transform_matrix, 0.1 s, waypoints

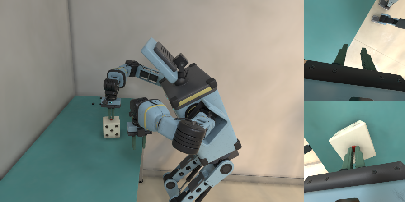R 500 -107 117, 1 -1 -100, 99 -17 1, 7. L 368 255 144, -1 0 -100, -99 -11 1, 36. Base. Camera 477 1219 786, -15 -91 -39, -99 14 5
right matrix: 0.167 0.986 0.012 0.500 0.986 -0.167 -0.010 -0.107 -0.008 0.013 -1.000 0.117; gripper: 0.007
left matrix: 0.108 -0.994 -0.006 0.368 -0.994 -0.108 0.001 0.255 -0.002 0.006 -1.000 0.144; gripper: 0.036
base: 0.000 0.000 0.000

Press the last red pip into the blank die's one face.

right matrix: 0.161 0.987 0.015 0.500 0.987 -0.161 -0.010 -0.107 -0.008 0.016 -1.000 0.105; gripper: 0.009
left matrix: 0.114 -0.993 -0.005 0.369 -0.993 -0.114 -0.003 0.255 0.002 0.006 -1.000 0.145
